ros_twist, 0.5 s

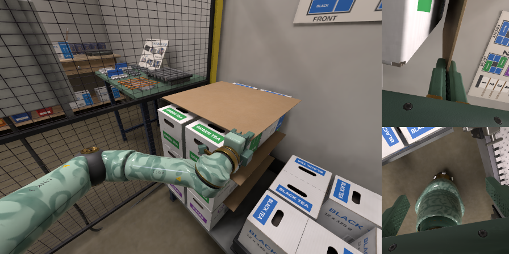R 273 -449 645, 0 1 -100, -65 -76 0, 110. L 660 -43 619, 89 -45 -1, 2 0 100, 3. Base. Head 17 33. Camera 258 26 895, 80 25 -55, 29 -96 0

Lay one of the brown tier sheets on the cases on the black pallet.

right_twist: {linear: {x: 0.000, y: 0.000, z: 0.000}, angular: {x: 0.00, y: 0.00, z: 0.00}}
right_gripper: {position: 0.110}
left_twist: {linear: {x: -0.100, y: -0.008, z: 0.093}, angular: {x: 0.00, y: -0.02, z: 0.34}}
left_gripper: {position: 0.000}
cmd_vel: {linear: {x: 0.000, y: 0.000}, angular: {z: -0.002}}
head: {pan: 0.00, tilt: 0.00}
